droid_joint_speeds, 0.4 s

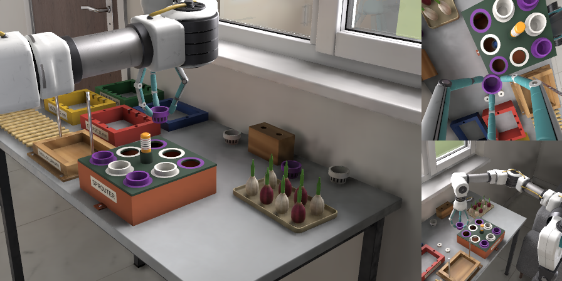R joints 100 11 -86 70 -89 95 112, 596 84 154, 1 1 -100, -62 78 0, 45, tips 0 -29 199, 26 15 199, -25 15 199. Torso joints 252. Base. Camera -128 -1004 605, 59 72 -38, 78 -63 0

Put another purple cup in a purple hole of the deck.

[-0.08, 0.60, 0.00, 0.55, -0.03, -0.02, -0.45, 0.83, 0.000, 0.000, 0.000, 0.000, 0.000, 0.000, 0.000, 0.000, 0.000, 0.000, 0.000, 0.000, 0.000]
